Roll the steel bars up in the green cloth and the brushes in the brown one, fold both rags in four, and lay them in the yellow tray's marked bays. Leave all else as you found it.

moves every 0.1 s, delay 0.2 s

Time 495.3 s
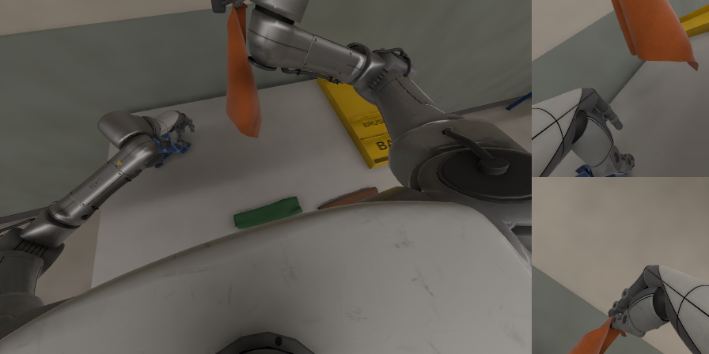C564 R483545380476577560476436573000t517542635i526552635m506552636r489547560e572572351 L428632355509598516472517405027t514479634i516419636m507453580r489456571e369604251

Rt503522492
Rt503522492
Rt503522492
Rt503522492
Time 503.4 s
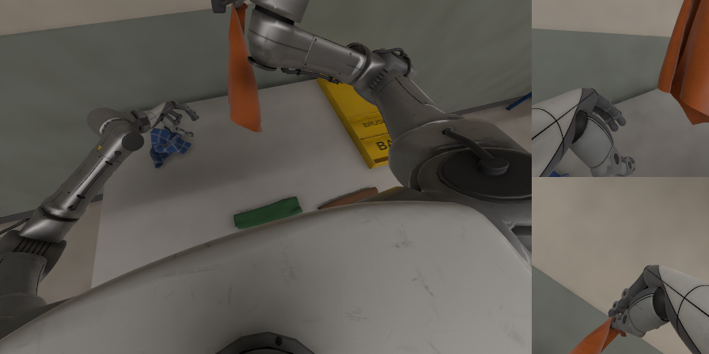C564 R483545380476577560476436573000t517542635i526552635m506552636r489547560e572572351 L432625363564576510496516401050t513483634i525416636m507417635r489456571e370606250

Rt503522492 L503495506498496485500
Rt503522492 L503495506497496486500m499500500
Rt503522492 L503495505497497485500
Rt503522492 L503496505498497485500
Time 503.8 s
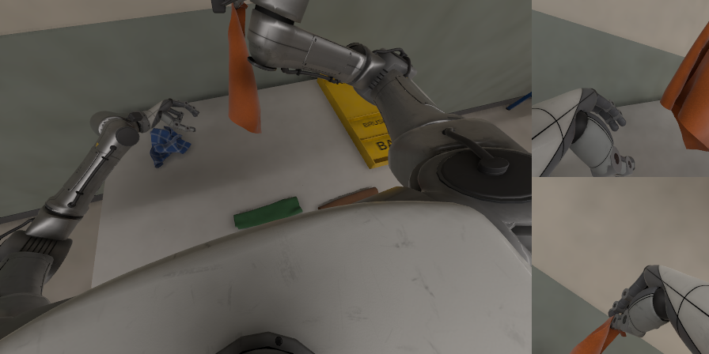C564 R483545380476577560476436573000t517542635i526552635m506552636r489547560e572572351 L434622366578561511504512401049t513482634i525417636m507416635r489456571e373608251

Rt503522492 L503496505498496485500
Rt503522492 L503495506497496486500
Rt503522492 L504495506497497486500
Rt503522492 L504496505498497487500
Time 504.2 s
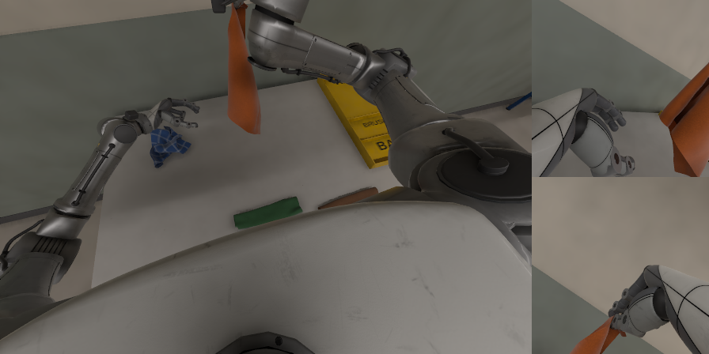C564 R483545380476577560476436573000t517542635i526552635m506552636r489547560e572572351 L435620369589543512511506401049t513482634i525417636m506416635r489456571e376611251

Rt503522492 L503497503498498490500
Rt503522492 L502498502499498493500
Rt503522492 L501498501500499496500
Rt503522492
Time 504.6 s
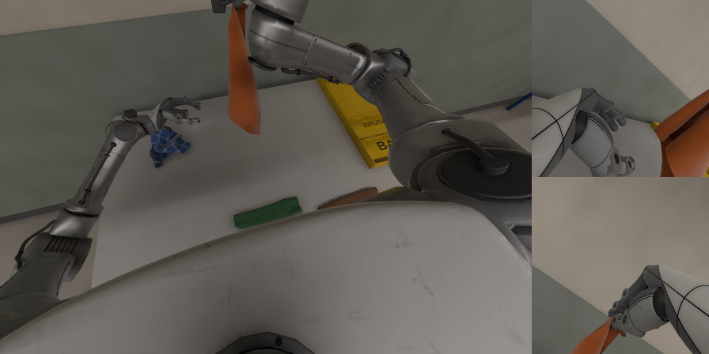C564 R483545380476577560476436573000t517542635i526552635m506552636r489547560e572572351 L436618371595528514515500401049t513482634i525417636m506416635r489456571e379614251

Rt503522492
Rt503522492
Rt503522492
Rt503522492
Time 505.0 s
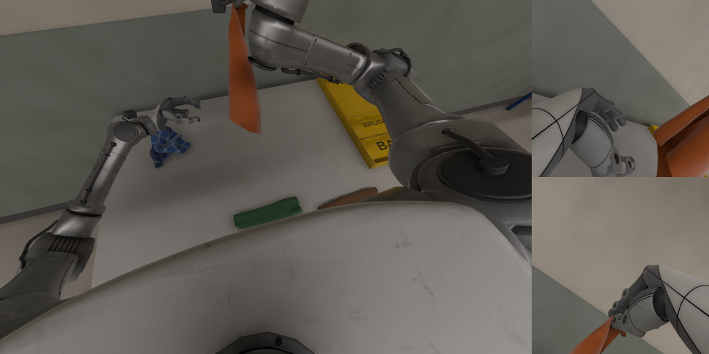C564 R483545380476577560476436573000t517542635i526552635m506552636r489547560e572572351 L437618372596526515515500401049t513482634i525417636m506416635r489456571e379615251

Rt503522492 L501499498
Rt503522492
Rt503522492
Rt503522492 L501498499
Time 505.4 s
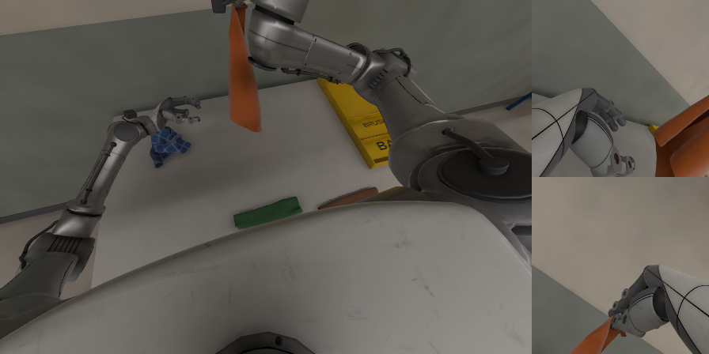C564 R483545380476577560476436573000t517542635i526552635m506552636r489547560e572572351 L437618372595526515515500401049t513482634i525417636m506416635r489456571e379615251

Rt503522492
Rt503522492 L501499499
R500499498t503522492 L500499498
R497500498t503522492 L498499496500500501500
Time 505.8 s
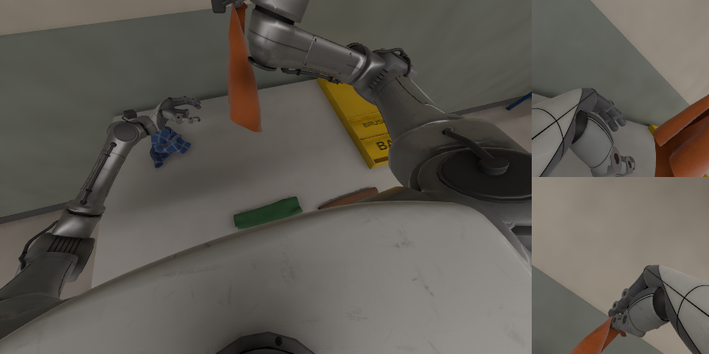C564 R483545380476577560476436573000t517542635i526552635m506552636r489547560e572572351 L437618372595526515515500401049t513482634i525417636m506416635r489456571e379615251

R494500497t503522492 L495498494500500503500
R492500496t503522492 L492498492500501504500
R490501495t503522492 L489498491500501505500
R487502494t503522492 L487498489501501506500
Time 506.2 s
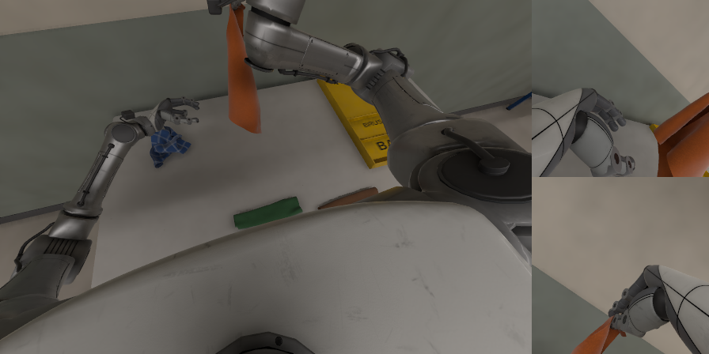C564 R481545380476577560476436573000t517542635i526552635m506552636r489547560e569572351 L435618370595529514515501401049t513482634i525417636m506416635r489456571e377613250

R485503493t503522492 L485498486501501507500
R483503492t503522492 L483498484501501508500
R482503492t503522492 L482497484501502509500
R481503492t503522492e483499502 L482497484501502509500
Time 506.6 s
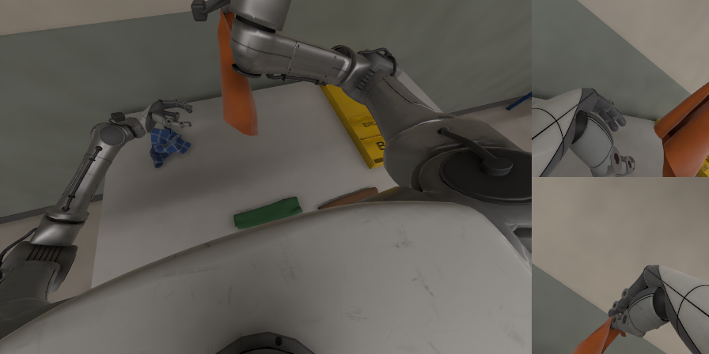C564 R475547378476577560476436573000t517542635i526552635m506552636r489547560e562573352 L428618364591538514514503401049t513482634i525417636m506416635r489456571e372610245

R481504493t503522492 L482497484500502509500
R482504493t503522492 L482497484500501509500
R483504492500499500500t503522492 L482497483501502508500
R484504493t503522492 L483498483501502508500
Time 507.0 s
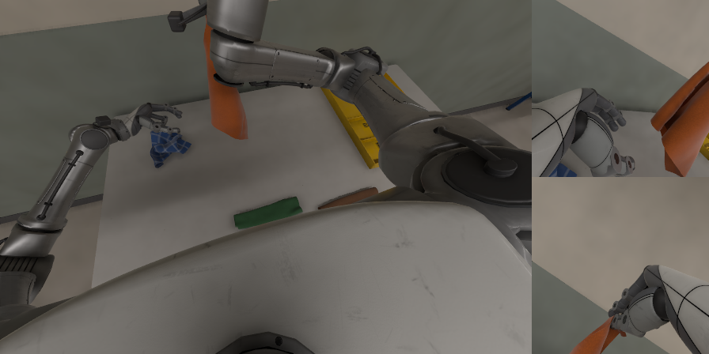C564 R466549375476577560476436573000t517542635i526552635m506552636r489547560e554573353 L420617358586550512511506401049t513482634i525417636m506416635r489456571e366605239

R485505493t503522492 L485498484501502509500
R488506495t503522492 L486498486501502509500
R493508496t503522492 L489499486500502508500
R498510498499500500500t503522492 L493500487500502508500
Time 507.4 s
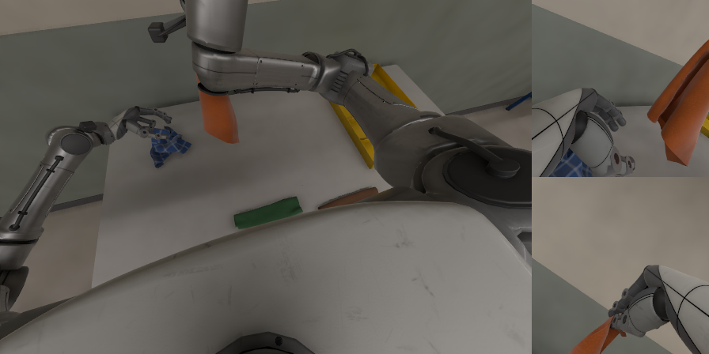C564 R460551373476577560475436573000t517542635i526552635m506552636r489547560e548574352 L412618352579560511508508401049t513482634i525417636m506416635r489456571e362600233

R504513500t503522492e506506498 L496500489501501508500
R508515502499500500500t503522492 L500500491501502507500
R512517503499500500500t503522492 L502501492501502507500
R515517504498500500500t503522492 L505501493501502507500
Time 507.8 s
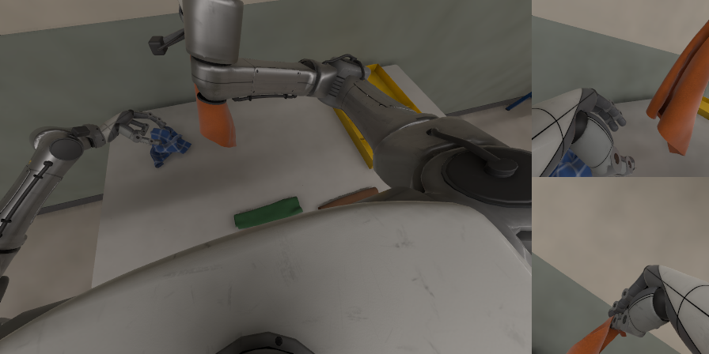C564 R460556373477577559475437573000t517542635i526552635m506552636r489547560e550577352 L410618347572568510505510401049t513482634i525417636m506416635r489456571e359596230

R518518504498500499500t503522492 L506502493501501507500
R519518505498500499500t503522492 L508502494501501506500
R520519506t503522492e528509494 L509502496501502507500
R521519506498500500500t503522492e528509493 L511502498501502507500
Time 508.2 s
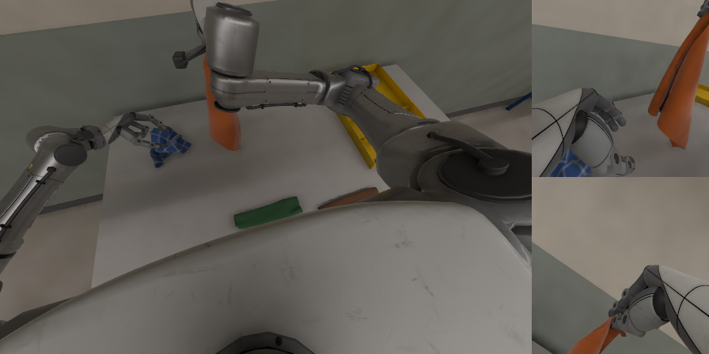C564 R466564375477579557475439575000t517542635i526552635m506552636r489547560e558582349 L411620345566575510502512401049t513482634i525417636m506416635r489456571e359596228

R521519506t503522492 L512501499501501507500
R521518507498500499500t503522492 L512502499501501507500
R522518507498500499500t503522492 L512501499502502507500
R522518506t503522492 L512501499502502506500
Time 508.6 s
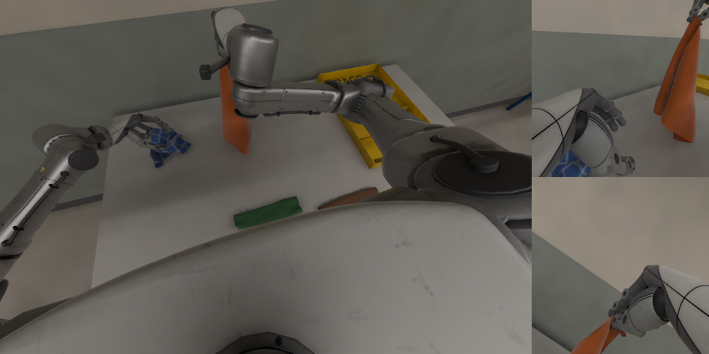C564 R474573378478581555474441576000t517542635i526552635m506552636r489547560e569587346 L415621344558581509498513401049t513482634i525417636m506416635r489456571e360597230

R518515504499500500500t503522492 L511500499501501505500
R510508502t503522492
Rt503522492
Rt503522492 L500500499
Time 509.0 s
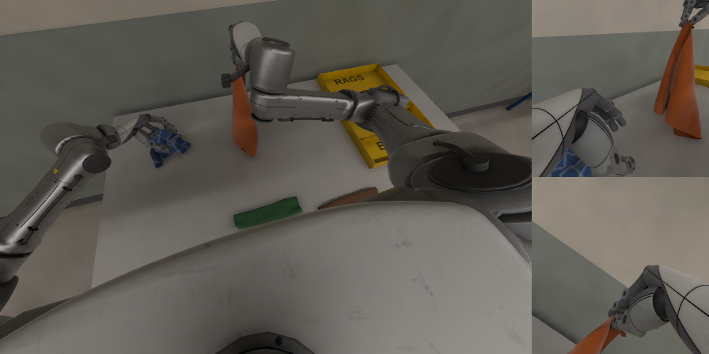C564 R481579380478582553474442578000t517542635i526552635m506552636r489547560e578590342 L418622344552585510496514401049t513482634i525417636m506416635r489456571e360599232

Rt503522492
Rt503522492
Rt503522492
R503500499t503522492 L502499499501500501500
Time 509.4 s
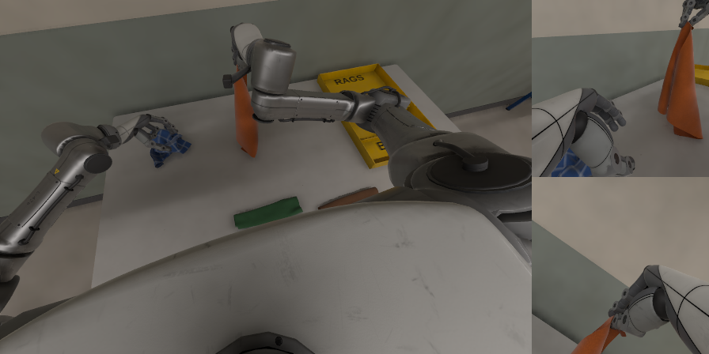C564 R481579380478582553474442578000t517542635i526552635m506552636r489547560e578590342 L418622344552585510496514401049t513482634i525417636m506416635r489456571e361599232

R509506502499500500500t503522492e512499497 L505500499501500503500
R517513505t503522492e522500492 L509501499501501505500
R522517507498500499500t503522492 L512501499501501507500
R523519507t503522492 L513501499502501507500
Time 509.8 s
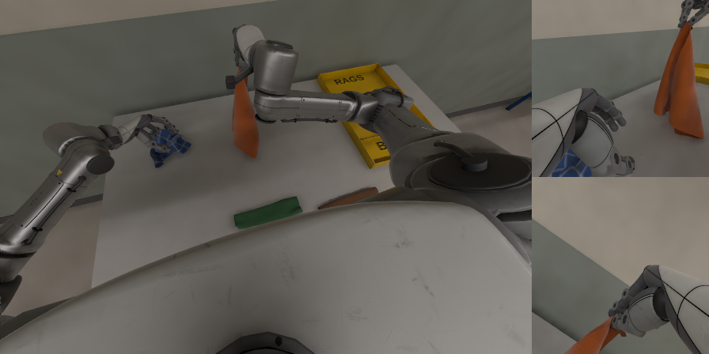C564 R484582381479582553474443578000t517542635i526552635m506552636r489547560e583590341 L420622344549586511495515401049t513482634i525417636m506416635r489456571e362600232

R522519506498500500500t503522492 L512502499502501507500
R521519506498500500500t503522492 L512502499501501506500
R521518506498499500500t503522492 L512501500501501506500
R522518507t503522492 L512502500501501506500
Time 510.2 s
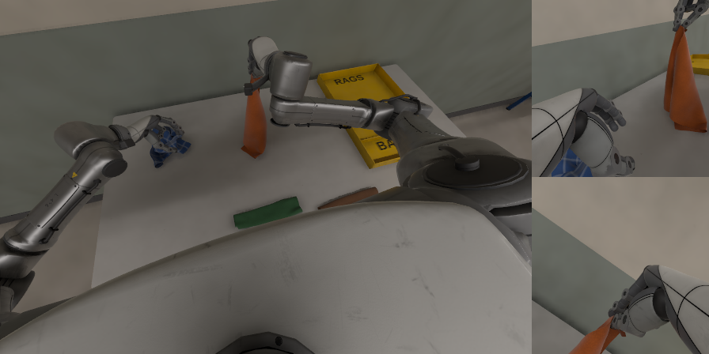C564 R493590384479584550473446580000t517542635i526552635m506552636r489547560e593592335 L424624344541591512492517402049t513482634i525417636m506416635r489456571e364603235

R523518507499499500500t503522492e526497485 L512502500501501505500
R523518506498499500500t503522492 L512501501501500505500
R522517506498498500500t503522492 L512501501501500504500
R522517507498498501500t503522492 L512501501501500504500
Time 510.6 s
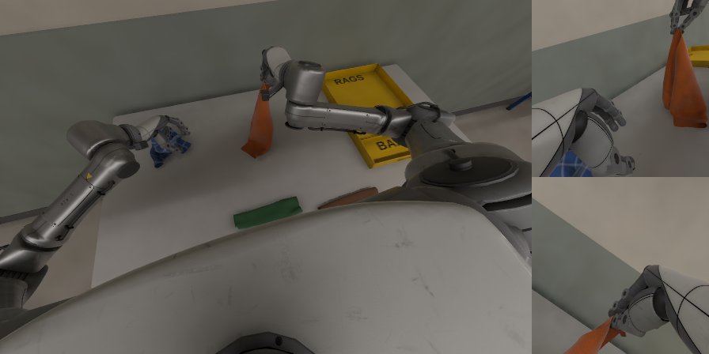C564 R502598387479585548472448581000t517542635i526552635m506552636r489547560e604591328 L428625345534593513490517402049t513482634i525417636m506416635r489456571e366605239

R523517507498498501500t503522492 L512502501501499504500
R523517507498498501500t502522492 L512501501500499504500
R522517507t502522492 L512501501500499503500
R522517506498498501500t502522492 L512501501501500503500
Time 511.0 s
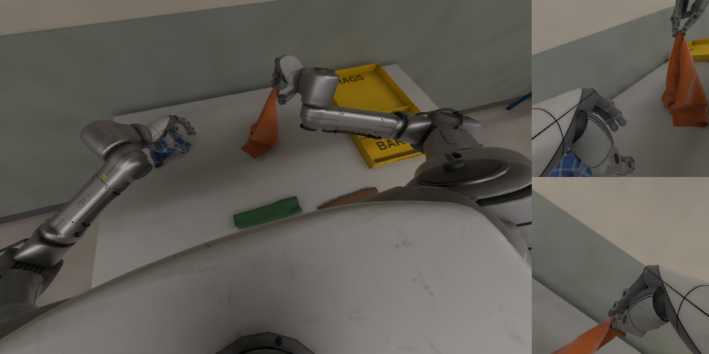C564 R511606391476587544470450581000t517542635i526553635m506552636r489547560e614590321 L433626346528595514490517402049t513482634i525417636m506416635r489456571e370609242

R522517507498498500500t502522492e517491487 L511502501501500504500
R522517506498498500500t502522492 L511502501500499504500
R522517507498498501500t502521492 L511502501500499504500
R522517507498498501500t502521492 L512501501501500503500
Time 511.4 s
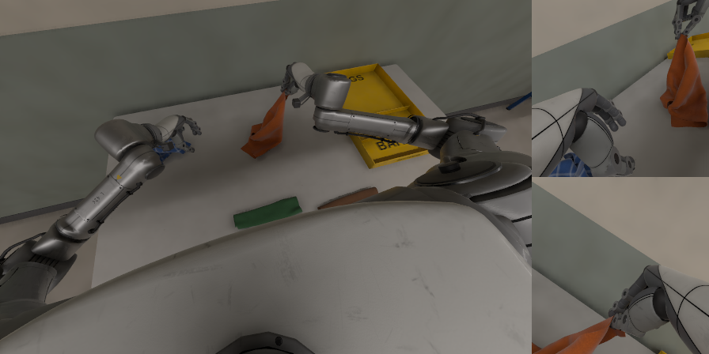C564 R520614394475588541468452582000t517542635i526553635m506552636r489547560e621587315 L437627347523596515490517402049t513482634i525417636m506416635r489456571e373611246

R522517507498499501500t502521492 L512501501501500503500
R522517506498499501500t502522492 L511501501500499504500
R522516506498498501500t502521492 L511502501500499504500
R521516506t502521492 L510501501501499503500
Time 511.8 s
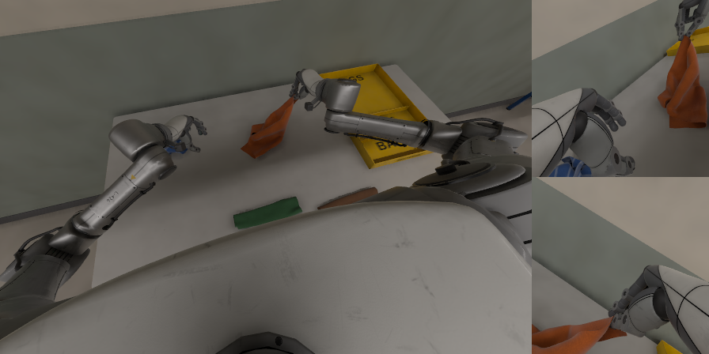C564 R529621397473589538467455583000t517542635i526553635m506552636r489547560e626586309 L442628347518597515489517402049t513482634i525417636m506416635r489456571e377614250

R519515506499498500500t502521492 L510501501501500503500
R518514505499498500500t502521492 L509501501500500503500
R515511505499499500500t502521492 L508501500500500503500
R512510503499499500500t502521492 L506501500
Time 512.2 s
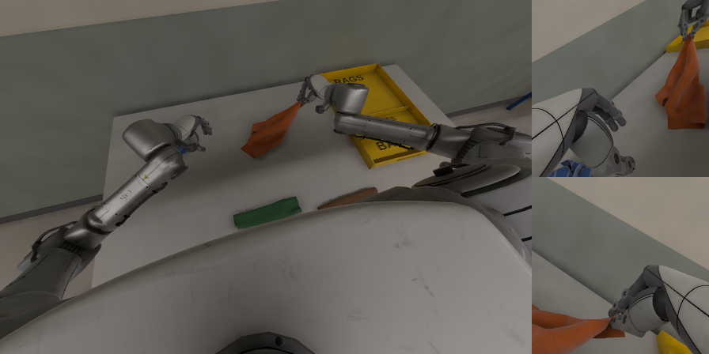C564 R537628400471589535464456583000t517542635i526553635m506552636r489547560e629585305 L446629349513598516489517402049t513482634i525417636m506416635r489456571e381615254

R508506502499499500500t502521492 L504501500501499501500
R507505501t502521492 L503500499500499501500
Rt502521492 L501500499500500501500
R501500499t502521492
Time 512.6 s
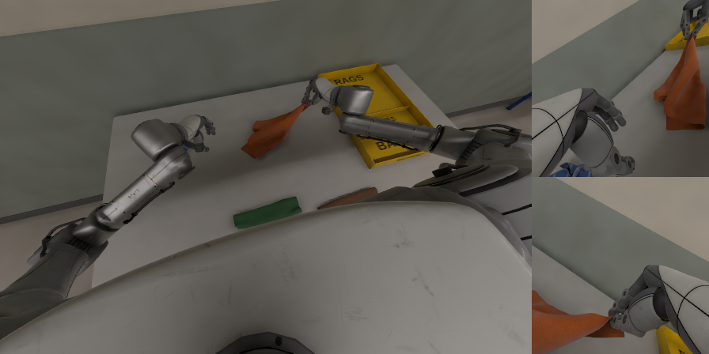C564 R542632401471590533463457583000t517542635i526553635m506552636r489547560e630585304 L448629349511598516490517402049t513482634i525417636m506416635r489456571e383616256

Rt502521492
Rt502521492
Rt502521492
Rt502521492
Rt502521492
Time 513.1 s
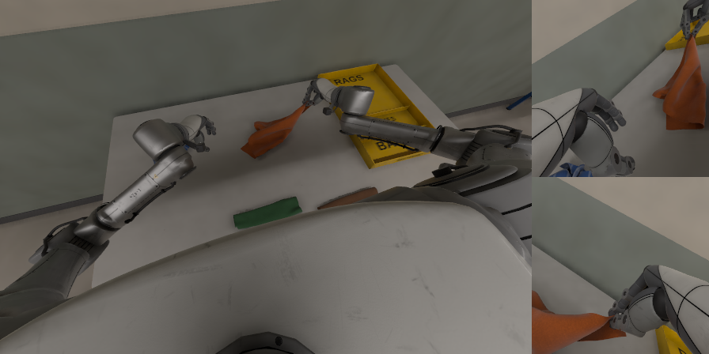C564 R542632401471590533464457583000t517542635i526553635m506552636r489547560e630585304 L448630349510598516489517402049t513482634i525417636m506416635r489456571e383616256

R498498498t502521492 L499499498
Rt502521492
Rt502521492
Rt502521492
Rt502521492 L499500499
Rt502521492
Rt502521492
Rt502521492
Rt502521492
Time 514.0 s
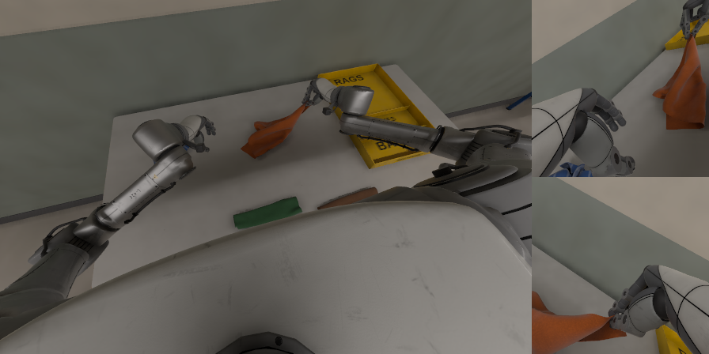C564 R542632401471590533464457583000t517542635i526553635m506552636r489547560e629585304 L448630349511598516489517402049t513482634i525417636m506416635r489456571e383616256

Rt502521492
Rt502521492
Rt502521492
Rt502521492
Rt502521492
Rt502521492
Rt502521492
Rt502521492
Rt502521492
Rt502521492
Rt502521492
Rt502521492
Rt502521492
Rt502521492
Rt502521492
Rt502521492
Rt502521492
Rt502521492
Rt502521492
Rt502521492
Rt502521492
Rt502521492
Rt502521492
Rt502521492
Rt502521492
Rt502521492
Rt502521492
Rt502521492
Rt502521492
Rt502521492
Rt502521492
Rt502521492
Rt502521492
Rt502521492
Rt502521492
Rt502521492
Rt502521492
Rt502521492
Rt502521492
Rt502521492
Rt502521492
Rt502521492
Rt502521492
Rt502521492
Rt502521492
Rt502521492
Rt502521492
Rt502521492
Rt502521492
Rt502521492
Rt502521492
Rt502521492
Rt502521492
Rt502521492
Rt502521492
Rt502521492
Rt502521492
Rt502521492
Rt502521492
Rt502521492
Rt502521492
Rt502521492
Rt502521492
Rt502521492
Rt502521492
Rt502521492
Rt502521492
Rt502521492
Rt502521492
Rt502521492
Rt502521492
Rt502521492
Rt502521492
Rt502521492
Rt502521492
Rt502521492
Rt502521492
Rt502521492
Rt502521492
Rt502521492
Rt502521492
Rt502521492
Rt502521492
Rt502521492
Rt502521492
Rt502521492
Rt502521492
Rt502521492
Rt502521492 Lt500499500i500501500m500501500
Rt502521492 L500500501501502499500
Rt502521492 L500502503502504499500t500493499i500504499m500503499r500500499
Rt502521492 L501504506504506498500t500498500i500502500m500502500r500501500
Rt502521492 L502506509506509497500t500496500i500503500m500502500r500500499
Rt502521492 L503508512507512496500t500501500i500499500r500500501
Rt502521492 L503509514507513496500t500501500i501500500
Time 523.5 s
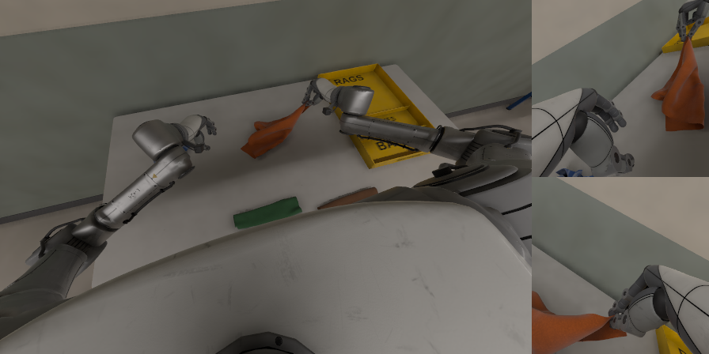C564 R542632401471590533464457583000t517542635i526553635m506552636r489547560e629585304 L449631351514597519483521404043t514478634i525420635m506419635r489457571e381616254

Rt502521492 L503509515508513495500i500499500
Rt502521492 L503509515508513495500
Rt502521492 L502509514508513495500
Rt502521492 L502509514508513495500
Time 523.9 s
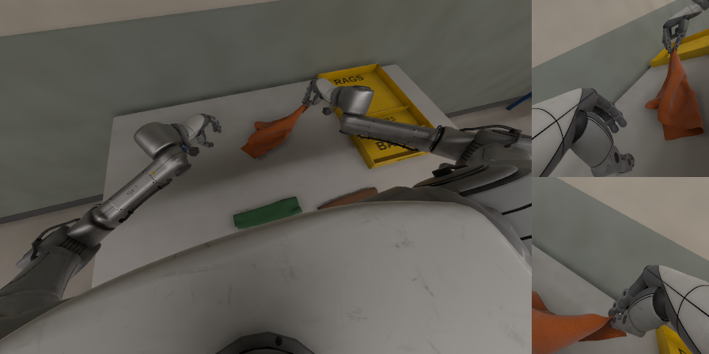C564 R542632401471590533464457583000t517542635i526553635m506552636r489547560e630585304 L451635358523594525467532411043t514479634i526419635m506420635r489457572e379614254

Rt502521492 L503509514508513495500
Rt502521492 L503509515508514495500
Rt502521492 L503509515508514496500
Rt502521492 L503509515508513496500
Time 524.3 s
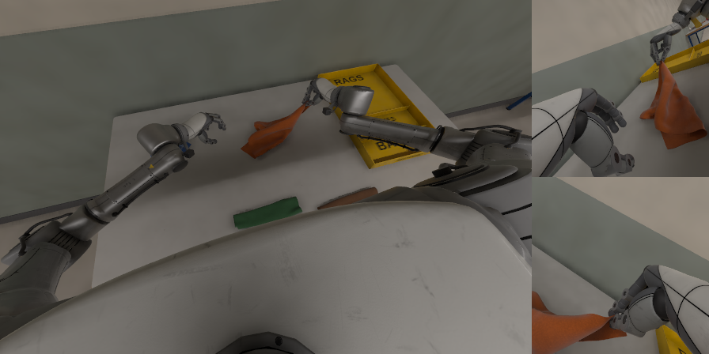C564 R542632401471590533464457583000t517542635i526553635m506552636r489547560e630585304 L453639365534589530453543423043t514479634i525419635m506420635r489457572e375607258

Rt502521492 L504509514507513495500
Rt502521492 L504508515507513495500e493427559
Rt502521492 L499508517507511496500e506426563
Rt502521492 L498508517507512496500e521446556
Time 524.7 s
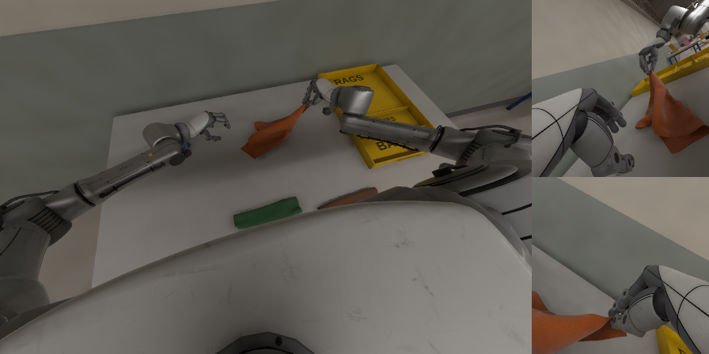C564 R542632401471590533464457583000t517542635i526553635m506552636r489547560e630585304 L456643371546583531443555439043t514479634i525419635m506420635r489457572e370587275

Rt502521492 L500507515507513497500e530470546
Rt502521492 L502507512506513497500e532490535
Rt502521492 L502506510505510497500e528501523
Rt502521492 L502505507504507498500e523506516
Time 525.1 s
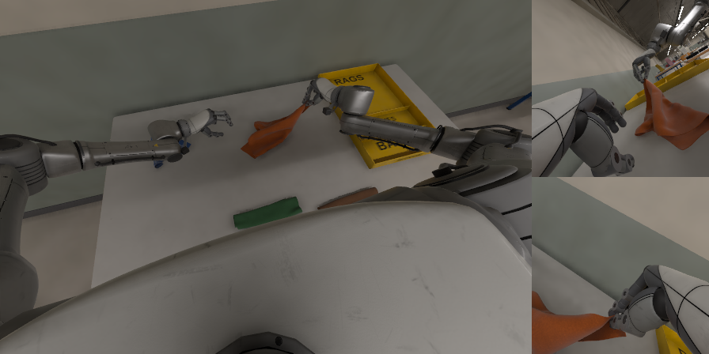C565 R542632401471590533464457583000t517542635i526553635m506552636r489547560e630585304 L456647378555577531437563456043t514479634i525419635m506420635r489457572e380572293

Rt502521492 L502502503502504499500
Rt502521492
Rt502521492
Rt502521492
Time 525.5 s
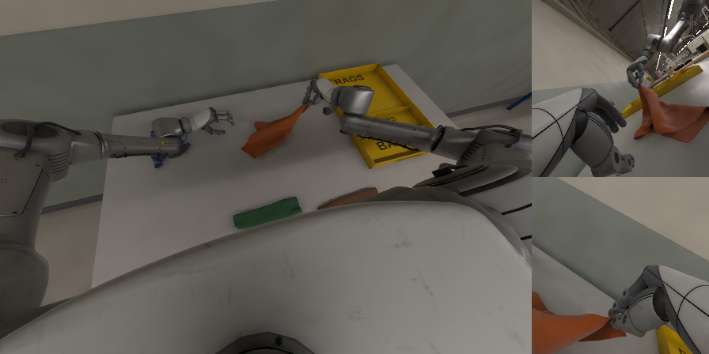C565 R542632401471590533464457583000t517542635i526553635m506552636r489547560e630585303 L457649381560574529435567464043t514479634i525419635m506420635r489457572e385573297

Rt502521492
Rt502521492
Rt502521492
Rt502521492
Rt502521492
Rt502521492
Rt502521492
Rt502521492
Rt502521492
Rt502521492
Rt502521492
Rt502521492
Rt502521492
Rt502521492
Rt502521492
Rt502521492
Rt502521492
Rt502521492
Rt502521492
Rt502521492
Rt502521492
Rt502521492
Rt502521492
Rt502521492
Rt502521492
Rt502521492
Rt502521492
Rt502521492
Rt502521492
Rt502521492
Rt502521492
Rt502521492
Rt502521492
Rt502521492
Rt502521492
Rt502521492
Rt502521492
Rt502521492
Rt502521492
Rt502521492
Rt502521492
Rt502521492
Rt502521492
Rt502521492
Rt502521492
Rt502521492
Rt502521492
Rt502521492
Rt502521492
Rt502521492
Rt502521492
Rt502521492
Rt502521492
Rt502521492
Rt502521492
Rt502521492
Rt502521492
Rt502521492
Rt502521492
Rt502521492
Rt502521492
Rt502521492
Rt502521492
Rt502521492
Rt502521492
Rt502521492
Rt502521492
Rt502521492
Rt502521492
Rt502521492
Rt502521492
Rt502521492
Rt502521492
Rt502521492
Rt502521492
Rt502521492
Rt502521492
Rt502521492
Rt502521492
Rt502521492
Rt502521492
Rt502521492 Lt500501500i500499500m500499500
Rt502521492 L500499498500498500500t500502500i500498500m500498500
Rt502521492 L502498498498496501500
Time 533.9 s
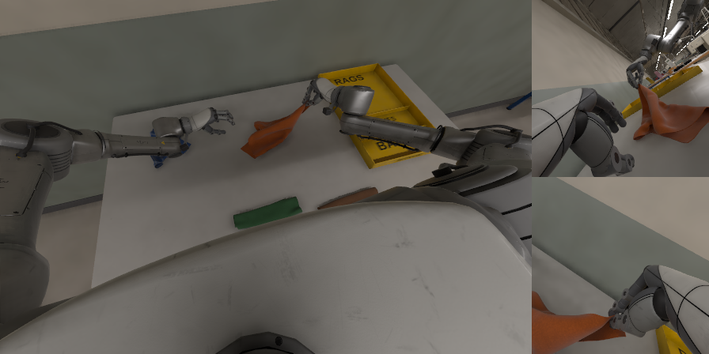C564 R542632401471590533464457583000t517542635i526553635m506552636r489547560e630585304 L457648381560574529435567464044t514479634i525419635m506420635r489457572e385573297

Rt502521492 L505497498496492502500
Rt502521492 L507496498495489503500
Rt502521492 L509496497494486504500
Rt502521492 L511496497494486504500
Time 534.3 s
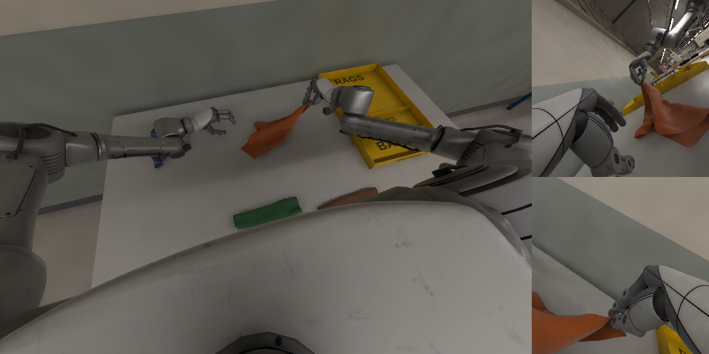C565 R542632401471590533464457583000t517542635i526553635m506552636r489547560e630585304 L459648381555577531437563454047t513481634i525417635m506418635r489457572e381574294

Rt502521492 L515495495494488504500
Rt502521492 L511495495494489504500
Rt502521492 L503496497495488504500
Rt502521492 L503497498495486504500
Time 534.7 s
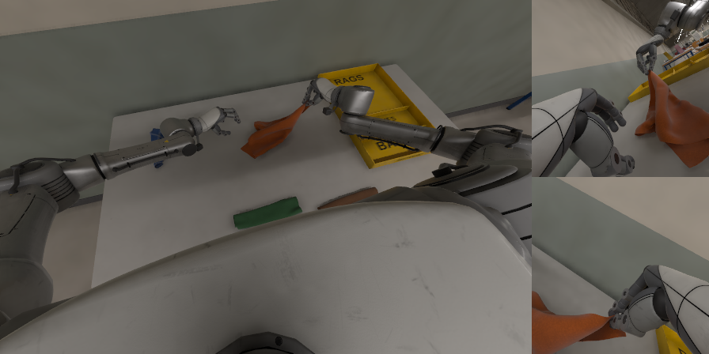C564 R542632401471590533464457583000t517542635i526553635m506552636r489547560e630585304 L464647380545584532443554438047t513481634i525417635m506418635r489457572e380597278

Rt502521492 L507497499494485504500
Rt502521492 L509496499493484505500
Rt502521492 L511496499493484505500
Rt502521492 L512496499494484505500
